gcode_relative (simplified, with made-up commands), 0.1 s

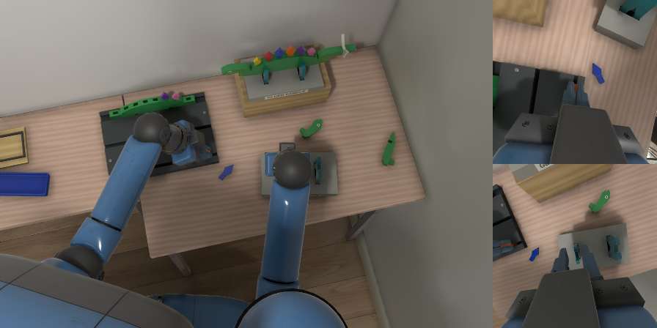R 503 -235 106, 40 3 -92, 6 -100 0, 28. L 534 -45 41, 12 -43 -89, -96 -26 0, 6. Base. Camera 79 -159 1336, 32 1 -95, 5 -100 1

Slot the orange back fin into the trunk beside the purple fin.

T2 G91 G1 X2.0 Y3.1 Z9.0 A0.0 B1.0 C0.0 S0.0
